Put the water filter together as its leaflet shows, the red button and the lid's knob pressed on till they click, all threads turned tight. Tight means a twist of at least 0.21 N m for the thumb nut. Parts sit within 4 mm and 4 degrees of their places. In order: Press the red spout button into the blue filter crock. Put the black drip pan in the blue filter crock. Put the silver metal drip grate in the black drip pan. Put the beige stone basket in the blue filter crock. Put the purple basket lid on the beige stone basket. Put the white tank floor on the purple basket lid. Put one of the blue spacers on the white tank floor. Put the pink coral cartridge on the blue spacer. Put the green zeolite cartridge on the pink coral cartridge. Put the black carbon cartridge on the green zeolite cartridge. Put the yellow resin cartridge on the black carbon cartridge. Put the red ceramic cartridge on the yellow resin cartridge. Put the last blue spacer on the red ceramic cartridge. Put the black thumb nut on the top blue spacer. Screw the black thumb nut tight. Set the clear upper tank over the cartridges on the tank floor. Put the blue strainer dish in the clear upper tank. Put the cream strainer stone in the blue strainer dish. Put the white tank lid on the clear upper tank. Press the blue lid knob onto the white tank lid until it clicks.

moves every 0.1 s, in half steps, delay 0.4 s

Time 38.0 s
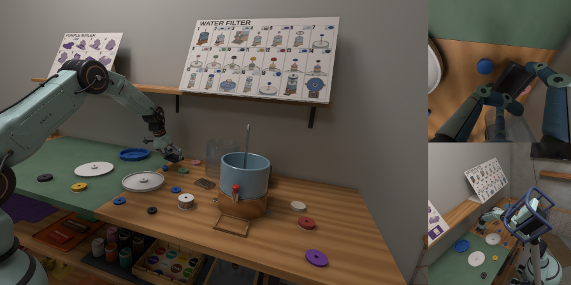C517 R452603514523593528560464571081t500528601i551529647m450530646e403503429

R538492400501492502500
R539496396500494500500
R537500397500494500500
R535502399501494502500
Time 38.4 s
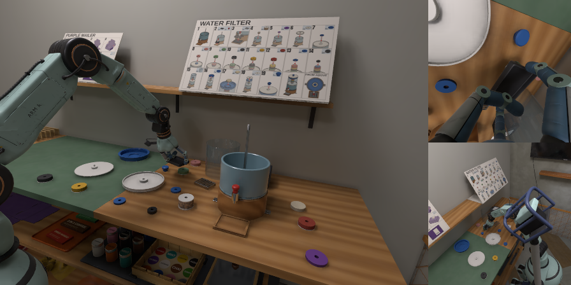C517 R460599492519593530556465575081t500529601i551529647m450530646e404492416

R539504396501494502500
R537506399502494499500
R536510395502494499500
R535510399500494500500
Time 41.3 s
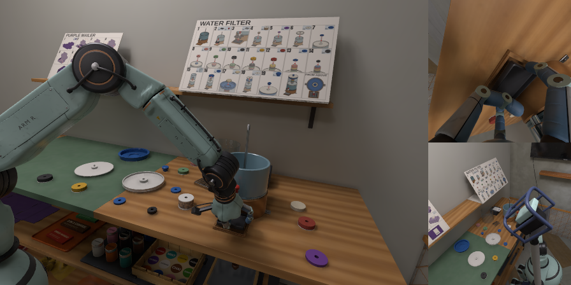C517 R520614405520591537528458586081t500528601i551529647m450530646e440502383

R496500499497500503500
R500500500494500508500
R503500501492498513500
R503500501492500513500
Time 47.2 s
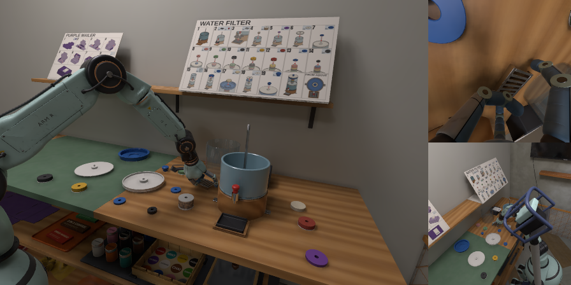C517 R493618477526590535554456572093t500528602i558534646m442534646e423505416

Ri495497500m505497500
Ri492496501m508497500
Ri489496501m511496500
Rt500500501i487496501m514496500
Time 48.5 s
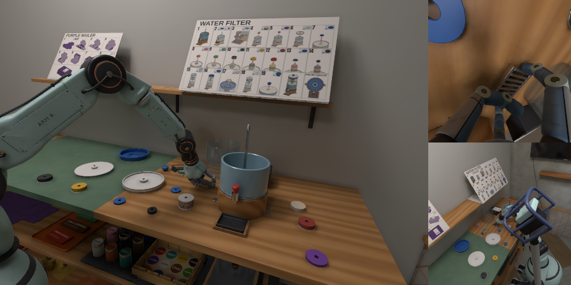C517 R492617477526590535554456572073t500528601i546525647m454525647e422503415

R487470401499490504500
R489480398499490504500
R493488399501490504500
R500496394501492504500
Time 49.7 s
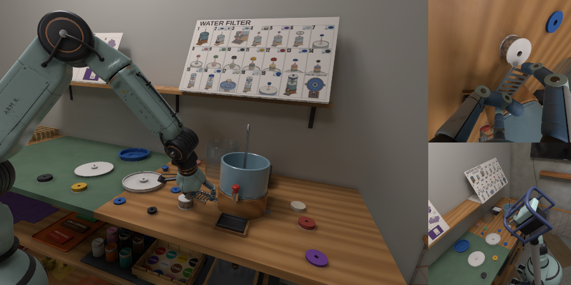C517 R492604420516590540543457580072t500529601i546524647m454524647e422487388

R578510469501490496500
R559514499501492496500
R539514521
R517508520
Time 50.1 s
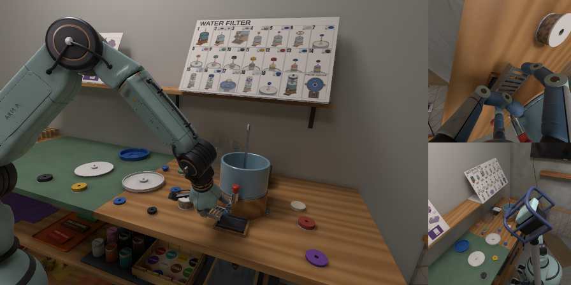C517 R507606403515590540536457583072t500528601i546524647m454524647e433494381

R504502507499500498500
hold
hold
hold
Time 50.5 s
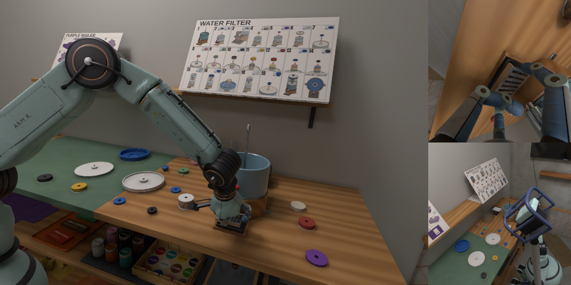C517 R518609404515590541531456584072t500529601i546524647m454524647e439500381

R503504509489498512500
R506508517478498522500
R506514513482498517500
R504518505492500507500
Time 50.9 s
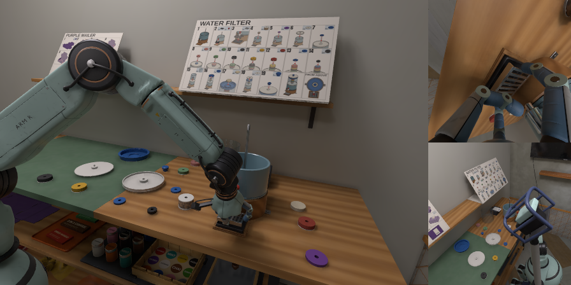C517 R518609404515590541531456584072t500529601i546524647m454524647e439500381

R502512499497500503500
hold
R503502503
R506502504502500499500
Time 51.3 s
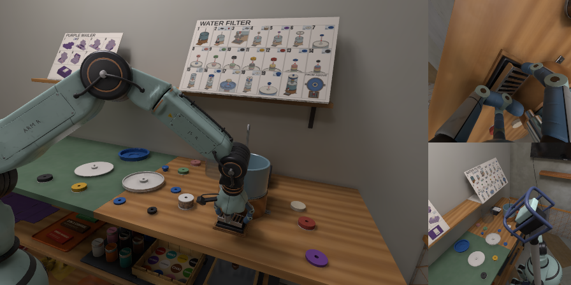C517 R519612406504595530534470589072t500528601i546524647m454524647e443506384

R505504503504500494500
R500506500506500492500
R497506499507500489500
R497506497508500487500
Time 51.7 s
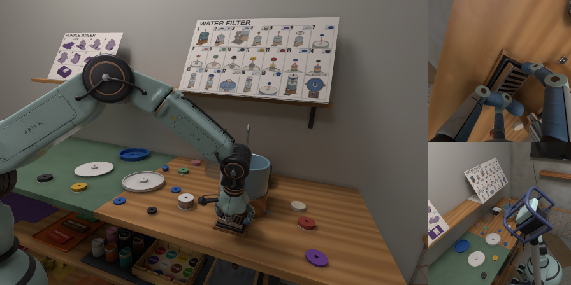C517 R520612407504595531534470589072t500529601i546524647m454524647e444507384

R497504497506500492500
hold
hold
Rt500500501i509505500m491505500
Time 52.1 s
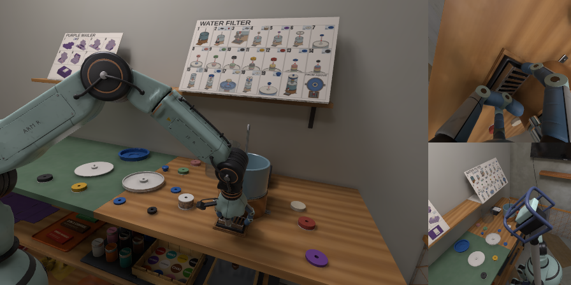C517 R520613407511593535532463587072t500528601i546524647m454524647e442505383

Ri516509499m484509499
Ri519511497m481511497
Ri509506498m491506498
Ri497500500m502500500
Ri492497501m508497501
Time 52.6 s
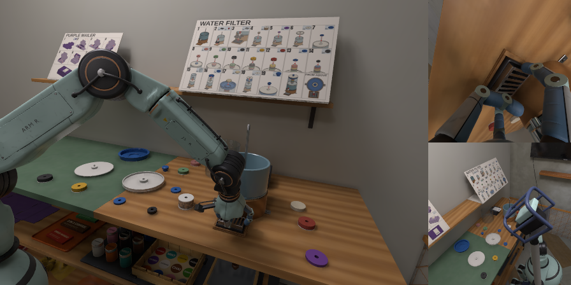C517 R520614406512592536531462587077t500529602i549526647m452526648e442504383

Ri493497501
Rt500499498
Rt500499497m502499500
Ri499500500
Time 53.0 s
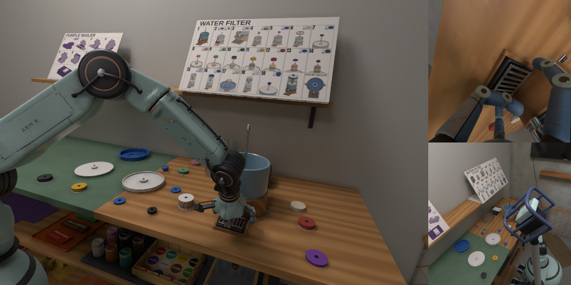C517 R520614406512592536531462587094t500529602i559533646m441533646e442504383

Ri499500500
hold
R500498500
R498484494
R495468487t500500501
R492470477
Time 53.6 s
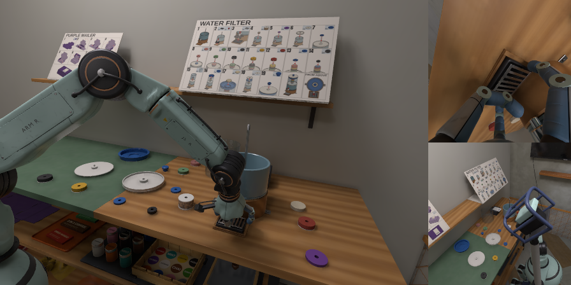C517 R520614406512592536531462587085t500528599i554531646m446531646e442504383

R489478468t500500501
R485486455t500501501
R479494446t500501502
R481502451
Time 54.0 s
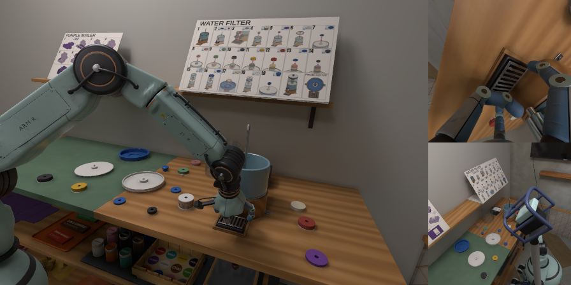C517 R519609404512592536531462587085t500528600i554531646m446531646e440501382

R485508463
R494508481t500499498
hold
hold
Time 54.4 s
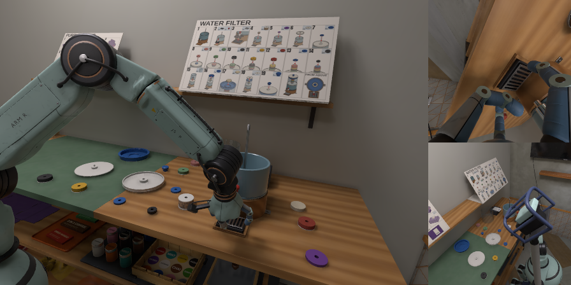C517 R515607393512592536531462587086t500528602i554531646m446531646e438498377

R500500500
hold
B500498500
Rt500500501 B500493500
Rt500501501 B500488500
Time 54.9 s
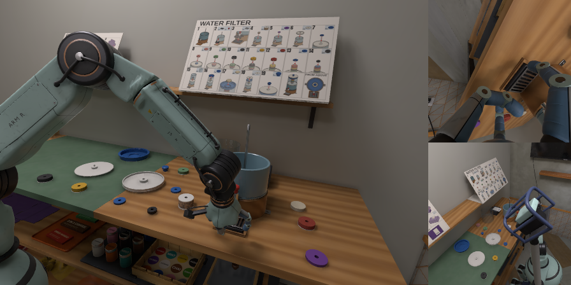C517 R514608391512592536531462587085t500528600i554531646m446531646e438498376

Rt500501502 B499484500
B499480500
B500476500
B500473500
Rt500499498 B499470500
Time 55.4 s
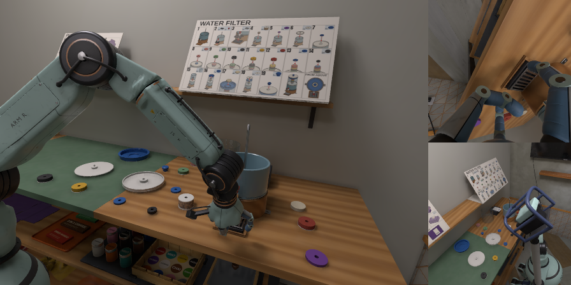C517 R517608389512592536531462587086t500528601i554531646m446531646e442498375

B499467500
Rt500499498 B499465500
B499465500
B499464500
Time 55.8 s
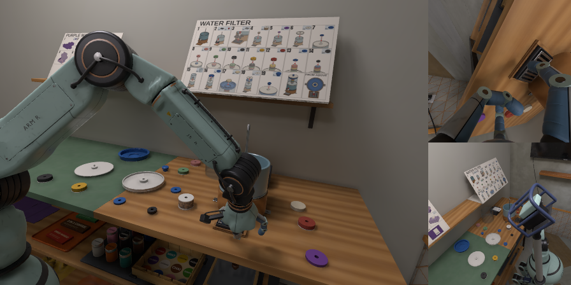C517 R528608385512592536531462587086t500528602i554531646m446531646e453498370

B499463500
Rt500500501 B499463500
Rt500501501 B500464500
Rt500501501 B500467500
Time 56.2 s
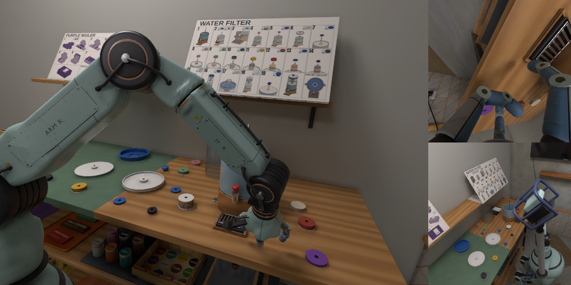C517 R542608379512592536531462587085t500527600i554531646m446531646e468498364

Rt500501502 B499470500
B499472500
Rt500500501 B499475500
Rt500499498 B500479501
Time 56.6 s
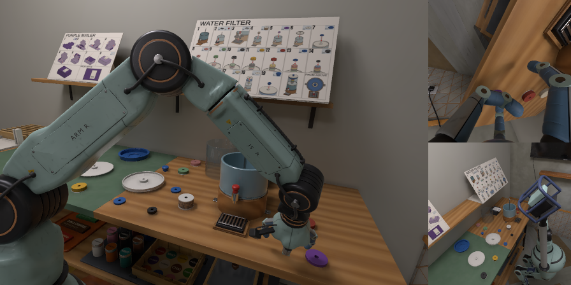C517 R557608374512592536531462587085t500528601i554531646m446531646e483498359

B500483501
B500487500
Rt500500499 B499492499
hold
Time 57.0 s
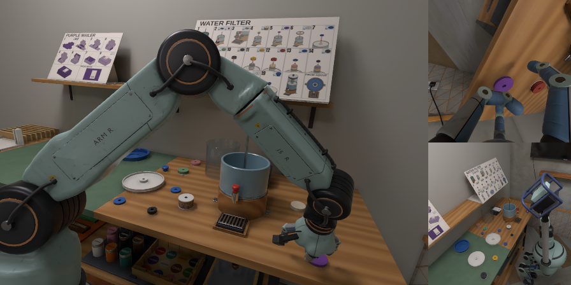C517 R568608369512592536531462587086t500528602i554531646m446531646e493498355

hold
Rt500500501
hold
Rt500500502
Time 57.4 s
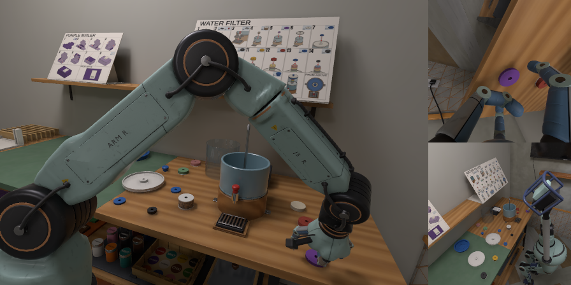C517 R573608367512592536531462587085t500528600i554531646m446531646e496498353

hold
hold
R484484508501500502500
R464470519502500506500t500500498
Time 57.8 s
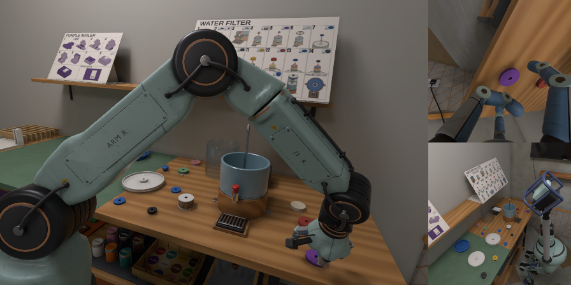C517 R572608367512592536531462587085t500528601i554531646m446531646e496498353

R439476531504502511500
R419488542505502515500
R410496545505502515500
R408502546505502515500
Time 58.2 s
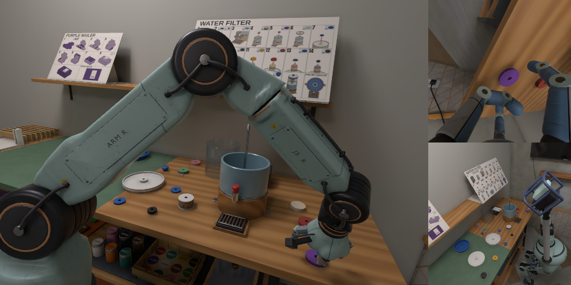C517 R570606368511592536532462587085t500528602i554531646m446531646e493495354

R406504547508502516500t500500501
R405504545508500516500
R407502544507500515500t500500501
R408502546507502515500t500500501
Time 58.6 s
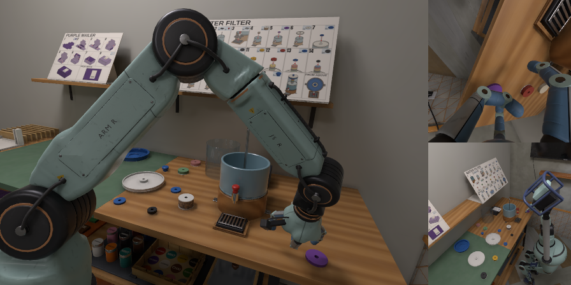C517 R552603378503592540537462585085t500528600i554531646m446531646e484488358

R406500547507502515500t500500501
R409498548505500513500t500500501
R412498551505500513500
R415496554506502511500t500500498
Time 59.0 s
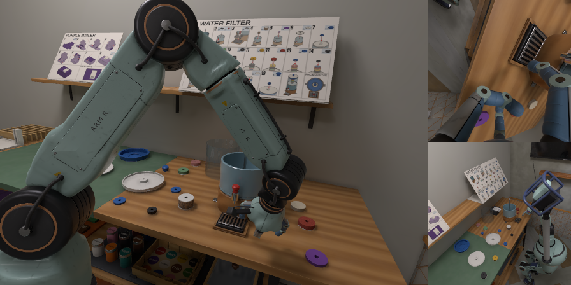C517 R531604388494589544542462582085t500528601i554531646m446531646e475484362

R416494558505502509500
R419492561505500509500
R424488568504498507500
R430484574504496507500
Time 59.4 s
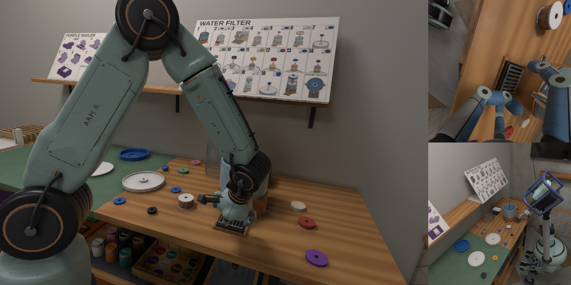C517 R511604400486587548547463580085t500528602i554531646m446531646e466480365

R436480579504494507500
R441480581504492507500t500500501
R445482586504492507500
R451490584506492504500t500500502
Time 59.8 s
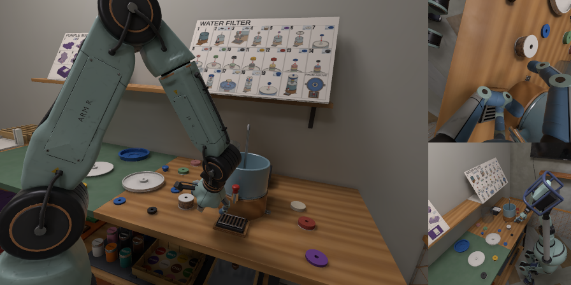C517 R493602414482585550548463579085t500528600i554531646m446531646e457477368

R466506562505492503500
R482520540503496503500
R492516520
Rt500500498
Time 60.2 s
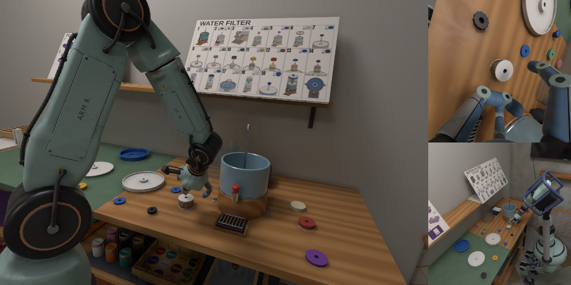C517 R480598432475582551546463581086t500528601i554531646m446531646e452477372

hold
hold
Rt500496507i508505500m505497500
Rt500485525
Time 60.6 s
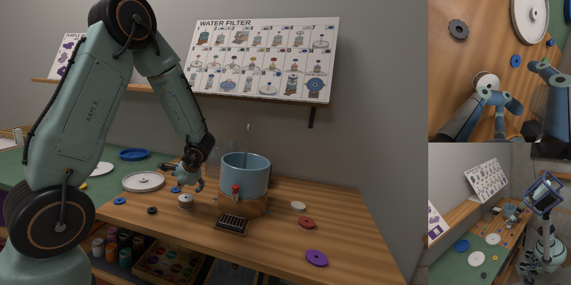C517 R476601440473581552544463582085t500528602i554531646m446531646e454479375

Rt500480531i507505500
Rt500483519i507504500
Rt500483511
Rt500483508
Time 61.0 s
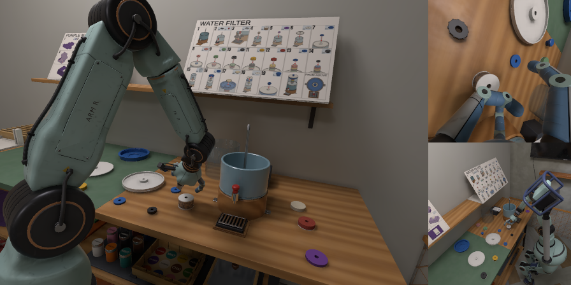C517 R476600440473581552544463582085t500526605i558533647m449529646e454479375

Rt500483507
Rt500486503
Rt500482504
Rt500474509
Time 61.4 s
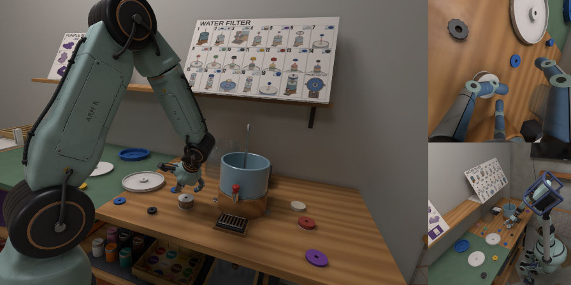C517 R476600440473581552544463581075t500503632i566538647m451528646e454479375

Rt500479509
hold
R501504502
R503518503
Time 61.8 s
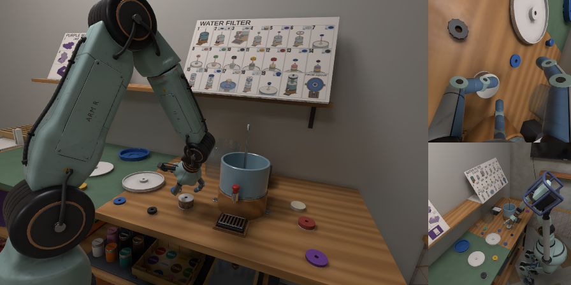C517 R476600440473581552544463581085t500482639i567538647m451528646e454479375

R505534503502498499500
R505538503
R504532501
R502518499
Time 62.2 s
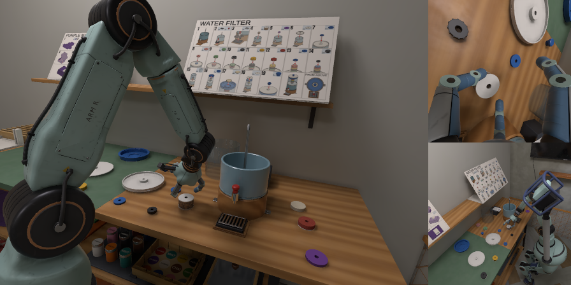C517 R476601440473581552544463581096t500465647i567538647m451528646e455480376

hold
hold
hold
Rt500516500m512494500
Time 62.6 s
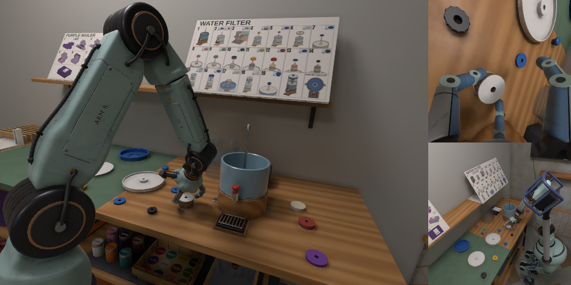C517 R477609440472581552543462582097t500465647i567538647m451528646e460483381

hold
hold
Rt500515497m510493500
Rt500519495m515488499
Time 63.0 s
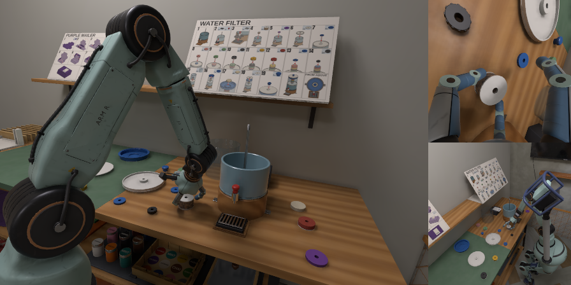C517 R477609440473581552543462582093t500468647i567538647m453527646e460483380

R500500500t500521493m517487498
Rt500519492
Rt500516491
Rt500512491
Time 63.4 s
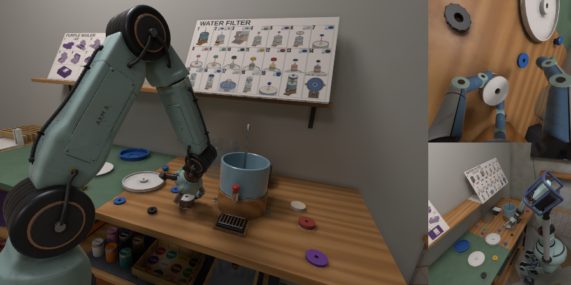C517 R477609440473581552543462582084t500480648i567538647m456528647e460483381

hold
hold
hold
R502474499
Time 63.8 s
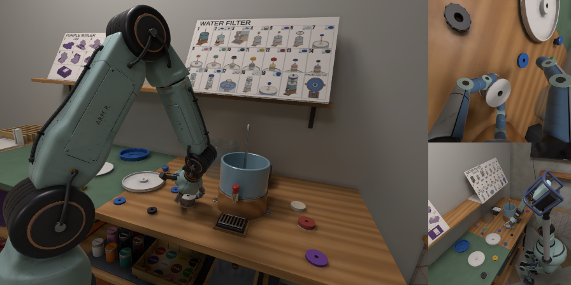C517 R477609440473581552543462582082t500486645i567538647m453530647e460483381

R504446501
R513424500
R522410501
R528404503
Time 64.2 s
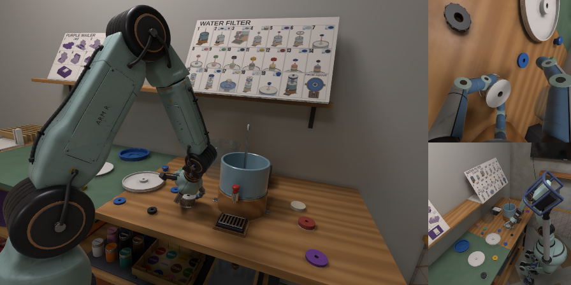C517 R477607440473581552543462582082t500485644i567538647m453530647e459482379

R533402504
R535406503
R535404503
R533408504
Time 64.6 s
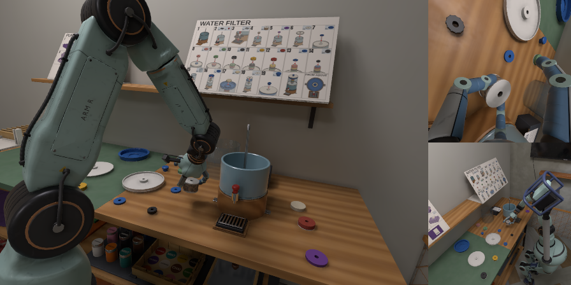C517 R481588440473581552544462581082t500485644i567538647m453530647e450476370

R535406505499502503500
R538404506
R538406506500500500500
R536404507
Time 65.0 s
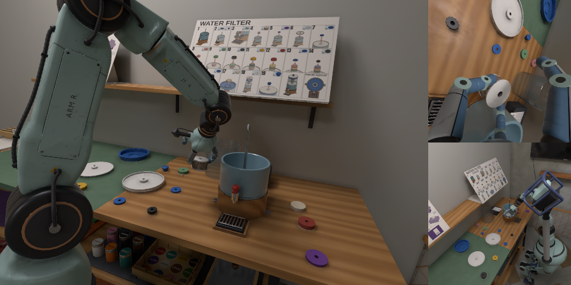C517 R489567441473581552544462582082t500485644i567538647m453530647e445473364

R534404507
R534408507
R536414507
R538436506
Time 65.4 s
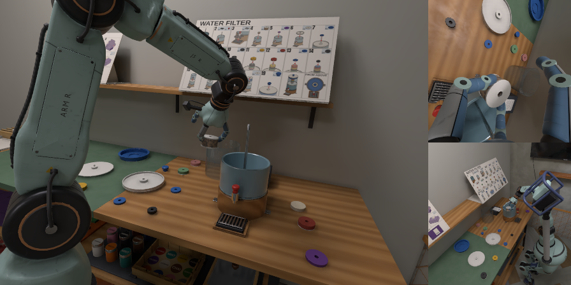C517 R497545442473581552544463582082t500485644i567538647m453530647e444472363

R537464502
R523484501
R507496502
hold
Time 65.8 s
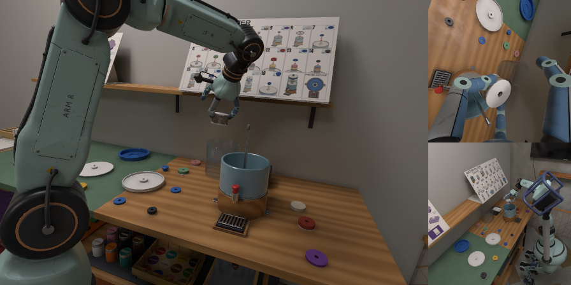C517 R504527443473581552544463582082t500485644i567538647m453530647e448474364

hold
hold
R520502497503500495500
R543504496506500492500
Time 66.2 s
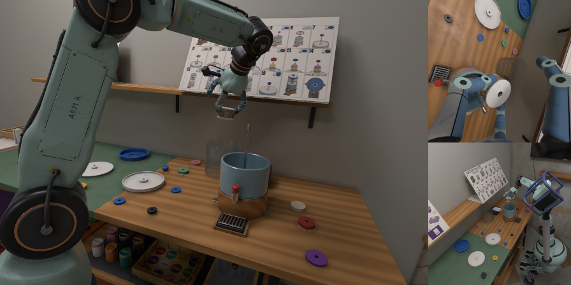C517 R507525443473581552544463582082t500485644i567538647m453530647e451475366

R561508494507500489500
R568510494507500489500
R563512493507500489500
R549514496505500490500
R527516497
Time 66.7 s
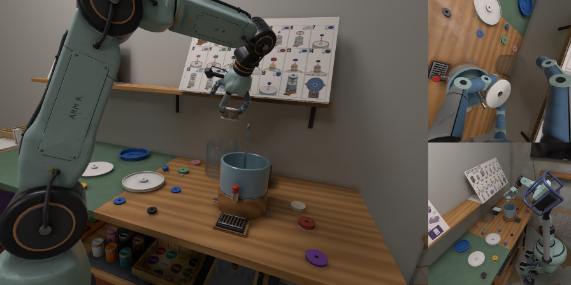C517 R514526443476581554543459580082t500485644i567538647m453530647e454476367

R508516499
hold
hold
hold
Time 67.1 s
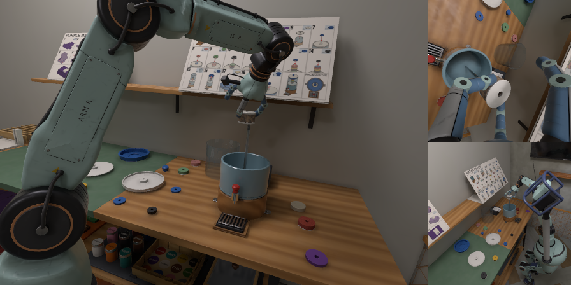C517 R526529442481580557539453579082t500485644i567538647m453530647e460478368

R500520500
R500540500
R500552500497500503500
R500556500491500505500
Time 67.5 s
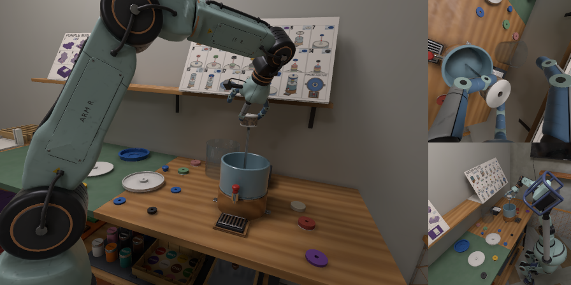C517 R527531442482580557539452579082t500485644i567538647m453530647e460478368

R501558502487500506500
R499558503487500506500
R499558503487500506500
R498560501490500508500
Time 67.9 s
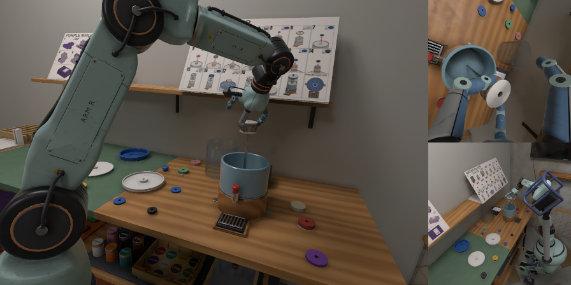C517 R527540442480581556540455580082t500486644i567538647m453530647e462479369

R498564501
R498568501
R498568501498500501500
R498566501
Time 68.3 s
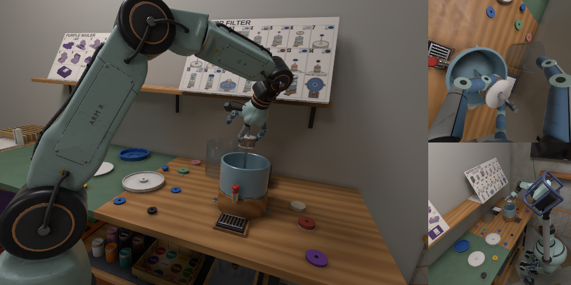C517 R527553442477584548542464583082t500486644i567538647m454531647e467483373

R498558501
R497544499
R497524499
hold
